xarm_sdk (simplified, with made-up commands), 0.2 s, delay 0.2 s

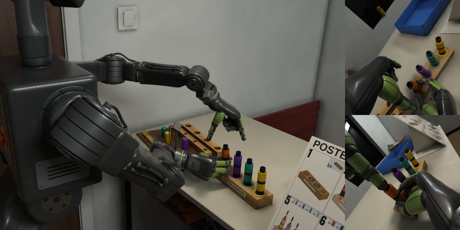R 594 19 821, 96 0 -28, 0 -100 -1, 17, tips 15 30 125, 24 62 124, 7 61 125, -10 43 56, -22 42 51. L 601 22 911, 0 0 -100, -87 50 0, 70, tips 15 12 123, 16 -104 124, 6 -43 79, -10 -40 66, -21 -39 59. Base. Camera -164 -784 1405, 53 77 -36, 83 -56 2
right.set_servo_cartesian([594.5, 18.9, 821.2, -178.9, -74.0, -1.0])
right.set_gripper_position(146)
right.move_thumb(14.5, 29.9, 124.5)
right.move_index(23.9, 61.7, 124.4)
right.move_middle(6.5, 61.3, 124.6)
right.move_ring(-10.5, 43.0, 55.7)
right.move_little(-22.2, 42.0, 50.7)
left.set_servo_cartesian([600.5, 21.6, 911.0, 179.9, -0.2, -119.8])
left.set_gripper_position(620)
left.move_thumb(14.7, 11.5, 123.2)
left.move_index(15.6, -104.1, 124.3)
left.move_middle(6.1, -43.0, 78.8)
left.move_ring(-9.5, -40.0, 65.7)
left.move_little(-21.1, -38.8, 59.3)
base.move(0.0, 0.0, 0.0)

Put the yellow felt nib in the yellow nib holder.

right.set_servo_cartesian([594.4, 18.7, 821.3, -178.9, -74.2, -1.0])
right.set_gripper_position(18)
right.move_thumb(17.9, 60.7, 111.9)
right.move_index(21.4, 47.5, 118.9)
right.move_middle(5.9, 49.8, 120.1)
right.move_ring(-10.7, 43.3, 55.6)
right.move_little(-21.6, 41.6, 51.0)
left.set_servo_cartesian([600.4, 24.0, 912.9, 179.9, -0.2, -120.8])
left.set_gripper_position(526)
left.move_thumb(14.8, -0.2, 123.4)
left.move_index(14.5, -95.9, 125.3)
left.move_middle(6.3, -43.2, 74.7)
left.move_ring(-9.6, -40.5, 65.8)
left.move_little(-20.9, -38.7, 59.3)
